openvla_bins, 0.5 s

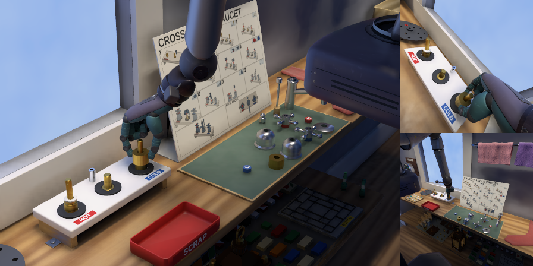R -127 41 1294, -5 92 38, -98 -12 18, 17, tips 15 25 124, 15 70 126, 6 45 63, -10 43 56, -22 42 51. Base. Camera 734, 1 -88 -47

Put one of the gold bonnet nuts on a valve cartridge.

127 127 128 128 128 128 7 128 128 128 128 128 128 128 128 128 128 128 128 128 128 128 128 128 128
